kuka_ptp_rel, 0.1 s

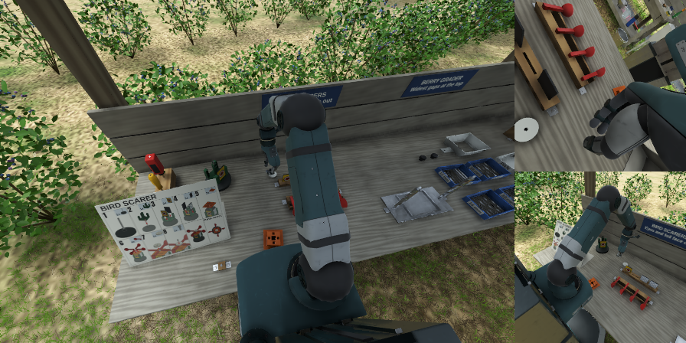R joints -2 46 88 71 160, 542 12 155, 16 21 -96, -93 -30 -22, 14, tips 15 27 124, 21 57 126, 4 57 125. Torso joints 709. Base. Camera 13 160 852, 59 -11 -80, -17 -98 0

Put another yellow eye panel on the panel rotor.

PTP_REL {A1 2.76, A2 0.62, A3 0.46, A4 -1.04, A5 0.74}
GRIP(14.3)
